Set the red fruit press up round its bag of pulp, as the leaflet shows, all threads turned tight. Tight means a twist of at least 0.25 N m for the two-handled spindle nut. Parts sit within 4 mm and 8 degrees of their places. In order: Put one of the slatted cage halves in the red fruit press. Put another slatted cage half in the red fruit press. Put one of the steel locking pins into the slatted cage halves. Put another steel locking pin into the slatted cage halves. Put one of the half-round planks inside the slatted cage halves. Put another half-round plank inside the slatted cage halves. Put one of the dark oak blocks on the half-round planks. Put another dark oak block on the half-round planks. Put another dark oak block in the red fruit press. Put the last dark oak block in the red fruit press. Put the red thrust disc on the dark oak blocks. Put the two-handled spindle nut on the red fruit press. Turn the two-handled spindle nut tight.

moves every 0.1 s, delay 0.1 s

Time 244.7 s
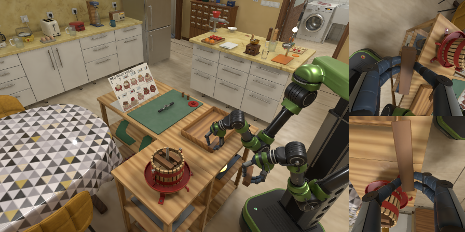C537 R555720483483599496581511442022t500481645i512520646m488520646e630733494 L582702414469595504416471546022t500520645i512482645m488481645e656730404

B542512451
B538512455
B535511458
B532510462
B528509467
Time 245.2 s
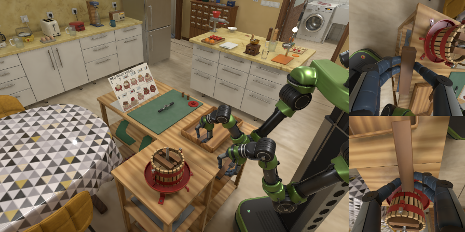C537 R542720497483598499570511430022t500481645i512520646m488520646e619733496 L558702424470595509425471559022t500520645i512482645m488481645e629730403

B524508472
B520507476
B516505480
B512504485
B508503491
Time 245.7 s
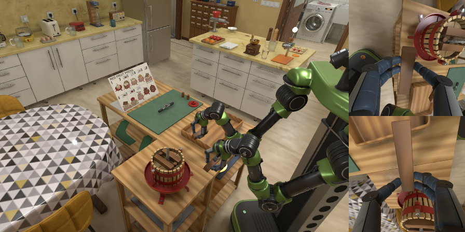C537 R537720505483598500564511424022t500481645i512520646m488520646e613733497 L547702431470595511430471565022t500520645i512482645m488481645e615730404

B504502495
hold
hold
hold
hold
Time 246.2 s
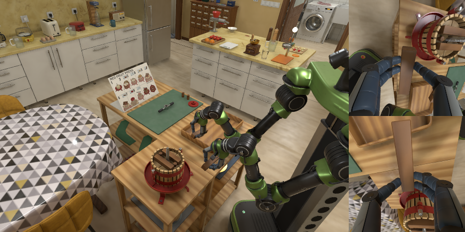C537 R537720506483598500563511423022t500481645i512520646m488520646e613733497 L546702432470595511430470565022t500520645i512482645m488481645e614730404

L499500500
L492499502500500498500
L482499504499500496500
L470498507498500494500
L461499510497500493500
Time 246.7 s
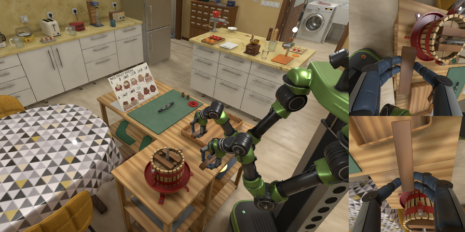C537 R537720506483598500563511423022t500481645i512520646m488520646e613733497 L540702433475596510429474566022t500520645i512482645m488481645e609727405

L453499512497500491500
L448499513496500490500
L445498513496500490500
L444498513496500490500
L447498513497500491500
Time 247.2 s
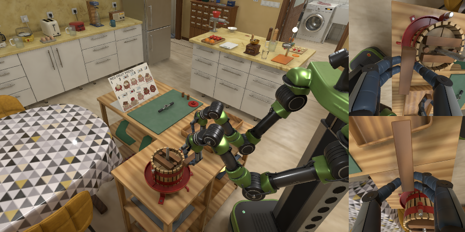C537 R537720506483598500563511423022t500481645i512520646m488520646e613733497 L517702439490599504426490567022t500520645i512482645m488481645e593711410

L452498512497500491500
L460498510498499493500
L467498508498499494500
L477499506
L485499504499500498500
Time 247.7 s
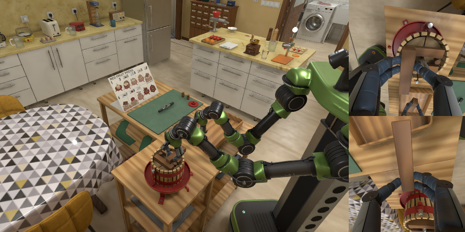C537 R537720506483598500563511423022t500481645i512520646m488520646e613733497 L499702443503600500425502566022t500520645i512482645m488481645e581693413

L493499502
hold
hold
L501499499
hold
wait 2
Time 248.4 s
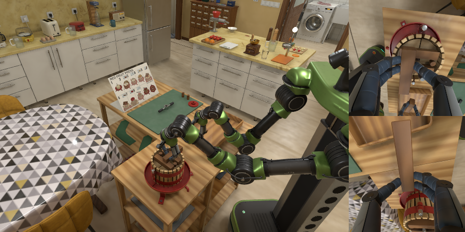C537 R537720506483598500563511423022t500481645i512520646m488520646e613733497 L497702444503600500425503567022t500520645i512482645m488481645e580691413

L499507502501500501500
L497515504
L497519504
L498517503501500501500
L500515501
L501513500t500474489i500522490m500518493
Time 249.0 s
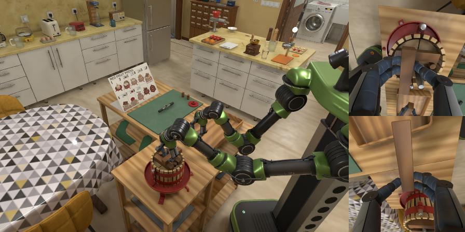C537 R537720506483598500563511423022t500481645i512520646m488520646e613733497 L496709445502600501425501567022t500520645i512482645m488481645e582694413

L501510499
L501508499
L501505499
hold
hold
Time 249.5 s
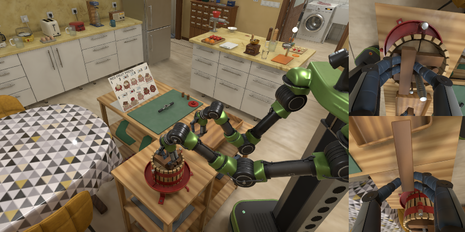C537 R537720506483598500563511423022t500481645i512520646m488520646e613733497 L496713445502600501425501567022t500520645i512482645m488481645e583696413

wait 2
Lt500487496i500512496m500509497
Lt500501500i500501500m500501500
Lt500502500i500499500m500499500
Lt500503500i500498500m500498500
Lt500502500i500497500m500497500
Lt500502500
Li500498500
Li500498500m500498500
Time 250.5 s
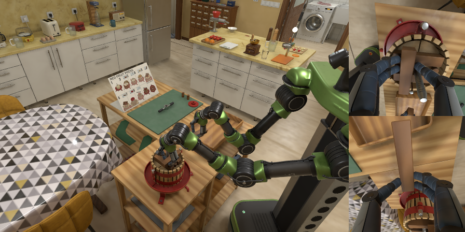C537 R537720506483598500563511423022t500481645i512520646m488520646e613733497 L496713445502600501425501567031t500525645i512477646m488477646e583696413

Lt500501500i500498500
hold
R498494498 L501496499
R493487497 L501490499i500499501m500499501
R485477494500499501500 L501483499
R479469491500498502500 L502480500
R472464486500498502500 L502476499
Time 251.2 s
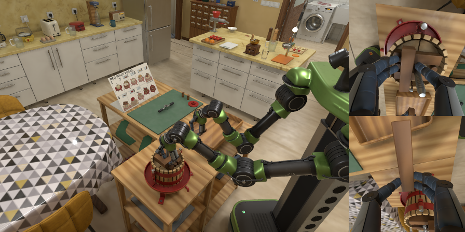C537 R533715505482598500564512424022t500481645i512520646m488520646e606729496 L496709445502600501425501567034t500526645i512475647m488475647e582694413

R465463481499498501500 L503470498
R459467475499498499500 L509469488500500501500
R455474469499497496500 L519476473501500504500
R455482463500497493500 L528486459501500506500
R455490459500497490500 L535494450501500507500
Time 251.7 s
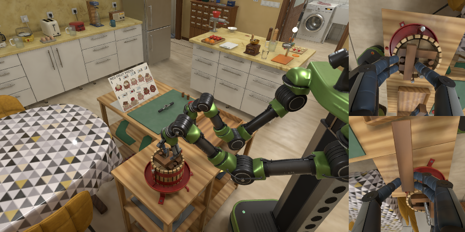C537 R516702495485599498567509426022t500481645i512520646m488520646e588713490 L499698440499600502425498567034t500526645i512475647m488475647e582696410

R455495458500497490500 L537497447501500507500
R455498458499497492500 L536499448501500506500
R455499458499498495500 L532500454500500505500
R455499458498498496500 L528500462500500504500
R458500458498497496500 L522500471500500504500
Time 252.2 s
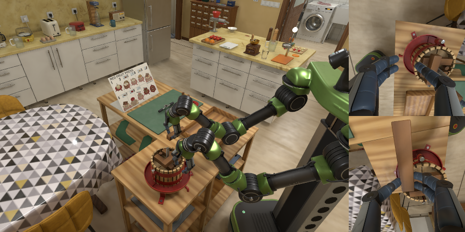C537 R495700476498600498570500429022t500481645i512520646m488520646e576693481 L513697418488599503426489566034t500526645i512475647m488475647e590710398

R461501459498497496500 L516500479
R469502461499497497500 L510500487
R479503465499497497500
R491504472498497497500
R499504480498498497500 L501499500500500500500
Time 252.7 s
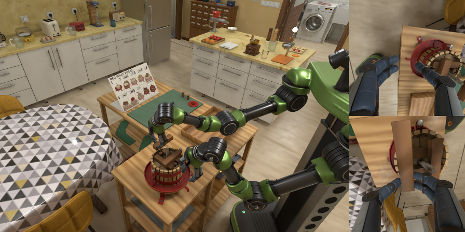C537 R481701459506600496573493432022t500481645i512520646m488520646e569669473 L519698411485599503426487566034t500526645i512475647m488475647e592713395

R503503488
R504502495
hold
hold
hold
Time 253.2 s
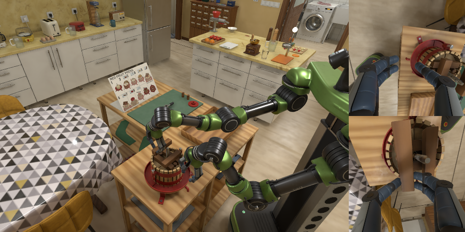C537 R481702454508600495574491433022t500481645i512520646m488520646e569667472 L518698411485599503426487566034t500526645i512475647m488475647e592713395

hold
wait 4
R503499501t500524489m500481493 L501499501
hold
hold
hold
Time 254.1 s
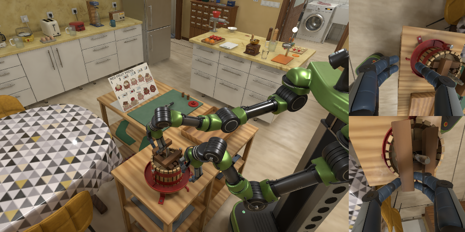C537 R481702455508600495574491433022t500481645i512520646m488520646e569667472 L518698411485599503426487566034t500526645i512475647m488475647e592713395

R504502500502499501500
R506507499503499502500
R508512497
R508515496501500502500
R506515497
R504514499
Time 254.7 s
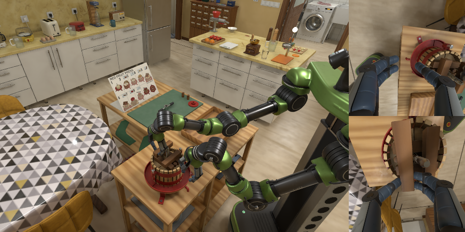C537 R483707453506600497574494433022t500481645i512520646m488520646e572675471 L518698411485599503426487566034t500526645i512475647m488475647e592713395

R502511501 L501499501
R502511501
R502509501
R502507501
hold
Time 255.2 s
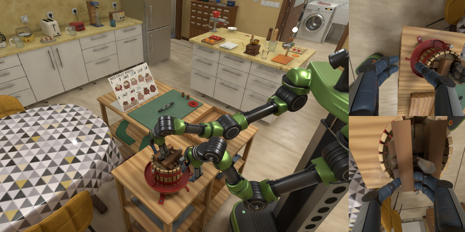C537 R483712453506600497574494433022t500481645i512520646m488520646e572678471 L518698411485599503426487566034t500526645i512475647m488475647e592713395

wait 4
Rt500513496i500488496m500490497
Rt500499500i500499500m500499500
Rt500498500i500501500m500501500
Rt500498500i500503500m500503500
Rt500498500i500503500m500503500
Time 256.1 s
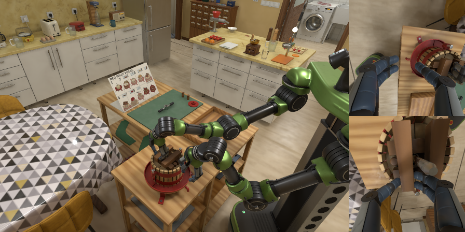C537 R483713453505600497574494433026t500479645i512522646m488522646e573678471 L518697411485599503426487566034t500526645i512475647m488475647e592713395

hold
Rt500498500m500501500
Rt500497500
Rt500497500
hold
R501496500
R501490500
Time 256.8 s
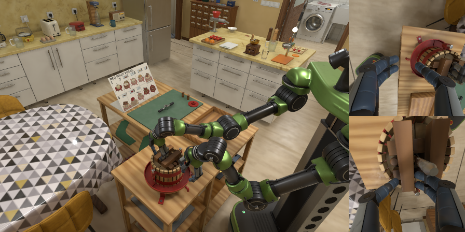C537 R483713453506600497574494433033t500474645i512524646m488524646e573678471 L518697411485599503426487566034t500526645i512475647m488475647e592713395

R502483500i500501500 L504502504500502500500
R502480501 L509508511499506500500
R502476501 L516515520499511501500
R503470502 L521522529499515501500
R506464508500501503500 L526527535499518501500
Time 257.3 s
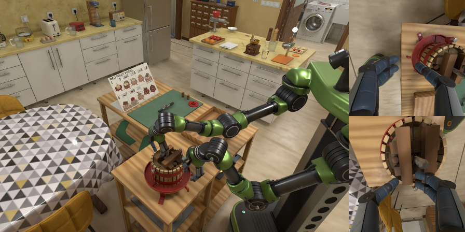C537 R483704453505600497574494433033t500474645i512525646m488524646e571674471 L523702417485599504434487574034t500526645i512475647m488475647e596717397

R513459517499503507500 L528531539498521501500
R521459527498505512500 L531532542498522501500
R530460534498506516500 L531533544498523501500
R538466538498506517500 L531534543498523501500
R545473539498505517500 L531534543498523501500
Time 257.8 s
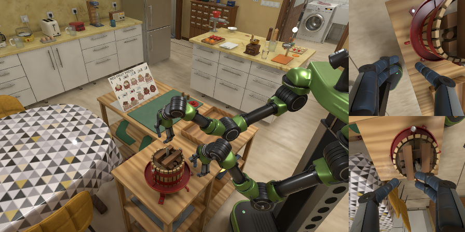C537 R492687464486599495570506428033t500474645i512525646m488524646e575688475 L535717435484599506463489592034t500526645i512475647m488475647e608727403

R550481539498505516500 L531533542498522501500
R553487538499505515500 L530532540499521501500
R553492538499505514500 L527529536499519501500
R552494539500505514500 L523524530499517501500
R550497541501506514500 L517518524499513501500
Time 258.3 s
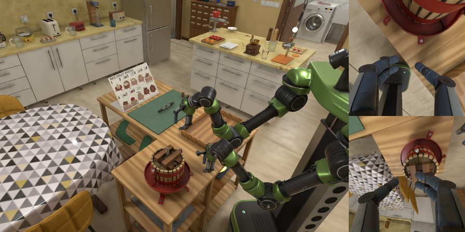C537 R514680481462592494561520423033t500474645i512525646m488524646e585708482 L548730452485599508493491599034t500526645i512475647m488475647e619733407

R550499543501506513500 L513513517500509500500
R549504543502506510500 L508508510500505500500
R547510542502506506500
R544519539503506503500 L502501501500501500500
R540529536503505500500
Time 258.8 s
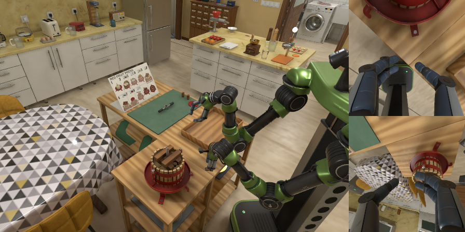C537 R534683500448586500550530419033t500474645i512525646m488524646e598722490 L551734457485599509502492600034t500526645i512475647m488475647e622734408

R536539532502505496500
R531546527501504492500
R527551524501504489500
R524553522501504487500
R523554521500504487500
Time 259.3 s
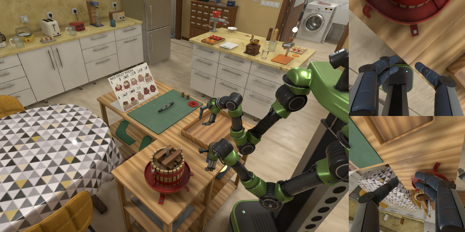C537 R548703513458591505548527416033t500474645i512525646m488524646e616735498 L551734457485599509502492600034t500526645i512475647m488475647e622734408

R523553521499503487500
R522552521499503487500
R521549519499503488500
R519544517499503490500
R516537514499502492500
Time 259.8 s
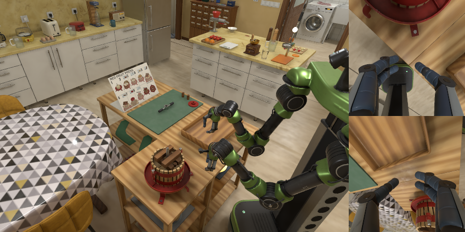C537 R558726522477597505548516414033t500474645i512525646m488524646e634742502 L551734457485599509502492600034t500526645i512475647m488475647e622734408

R513527511499502494500
R509518507499501496500
R505510504
R503504501500500499500
hold
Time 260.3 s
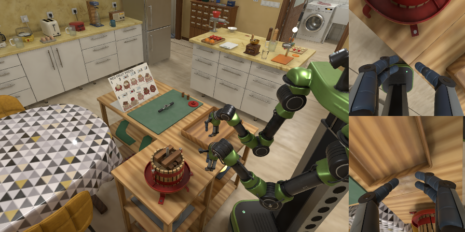C537 R561735525483598504547512413033t500474645i512525646m488524646e640743503 L551734457485599509502492600034t500526645i512475647m488475647e622734408

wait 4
R500499499 L501499499
R500499498
hold
hold
hold
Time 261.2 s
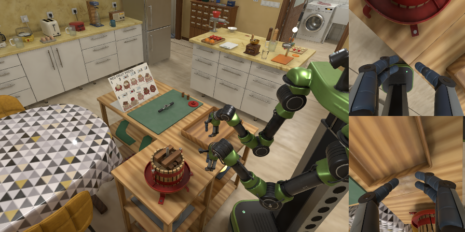C537 R561735525483598504548512413033t500474645i512525646m488524646e640743503 L551734457485599509502492600034t500526645i512475647m488475647e622734408

hold
B497498501
B491493503
B484488505
L503498501 B478483507
B472479509
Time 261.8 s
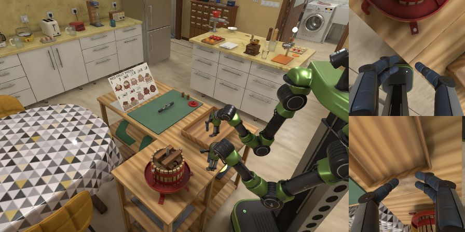C537 R564735527483598504548512413033t500474645i512525646m488524646e645743507 L555734459485599509501491600034t500526645i512475647m488475647e628734412

B466475511
B461471513
B457467515
B453463516
B450461517
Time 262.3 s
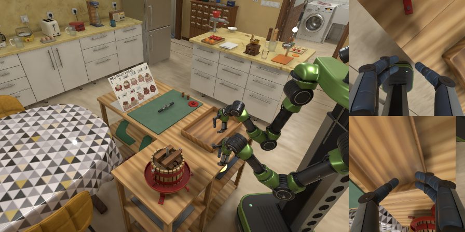C537 R580735538483598503552512416033t500474645i512525646m488524646e662743522 L574734469485599508496491600034t500526645i512475647m488475647e650734427

B447459518
B445457518
B443456519
B442456519
B442456519
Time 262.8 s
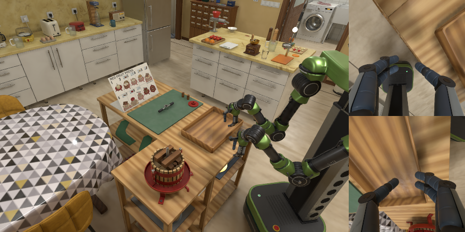C537 R602735555482598502558512419033t500474645i512525646m488524646e685743545 L600734486484599507490492599034t500526645i512475647m488475647e679734449

B443456519
B445457519
B447459518
B450462516
B454465515
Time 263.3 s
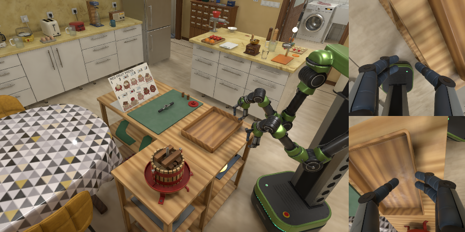C537 R622735574482598501563512424033t500474645i512525646m488524646e706743570 L626734506484599505483492598034t500526645i512475647m488475647e707734473

B458468514
B463471513
B468475511
B474480509
B480485506
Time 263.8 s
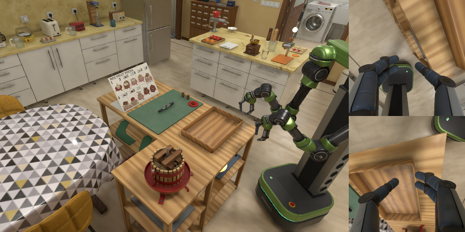C537 R636735588482598500567512427033t500474645i512525646m488524646e718743586 L642734520484599505478492597034t500526645i512475647m488475647e723734490

B486490504
B492494503
hold
hold
hold
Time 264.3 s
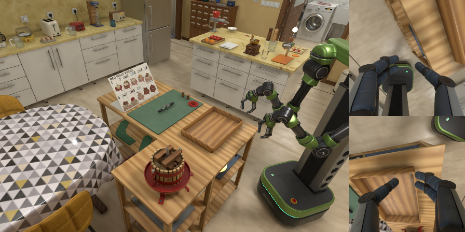C537 R639735591482598499568512427033t500474645i512525646m488524646e721743590 L646734523484599505477492597034t500526645i512475647m488475647e727734494

hold
hold
hold
hold
hold
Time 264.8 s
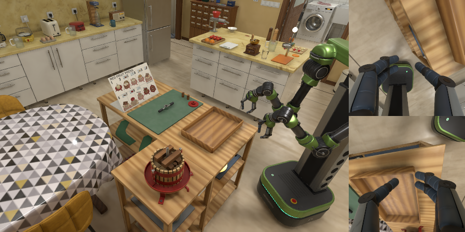C537 R639735591482598500568512427033t500474645i512525646m488524646e721743590 L646734523483599505477492597034t500526645i512475647m488475647e727734494

hold
B500495502
B499487507
B498477512
B498467517
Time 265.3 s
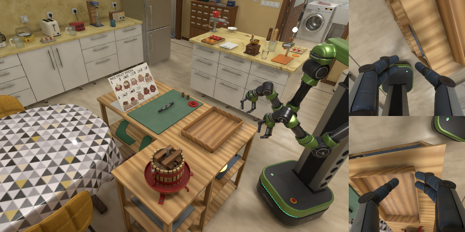C537 R638735592482598500569512428033t500474645i512525646m488524646e719743594 L646734524483598505476491597034t500526645i512475647m488475647e727734498

B498458521
B498451525
B497445528
B497439531
B497435533
